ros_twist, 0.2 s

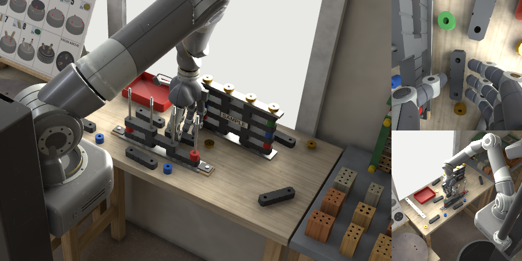R 570 17 874, -12 -2 -99, 98 14 -12, 34, tips 0 -30 176, 30 28 178, 0 28 178, -30 28 178. Base. Camera -554 -716 1975, 66 40 -63, 56 -83 6

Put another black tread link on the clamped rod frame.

twist: {linear: {x: -0.002, y: 0.000, z: -0.027}, angular: {x: 0.00, y: 0.00, z: 0.00}}
gripper: {position: 0.034}
thumb: {thumb_x: 0.000, thumb_y: 0.000, thumb_z: 0.000}
index: {index_x: 0.000, index_y: 0.000, index_z: 0.000}
middle: {middle_x: 0.000, middle_y: 0.000, middle_z: 0.000}
ring: {ring_x: 0.000, ring_y: 0.000, ring_z: 0.000}
cmd_vel: {linear: {x: 0.000, y: 0.000}, angular: {z: 0.00}}
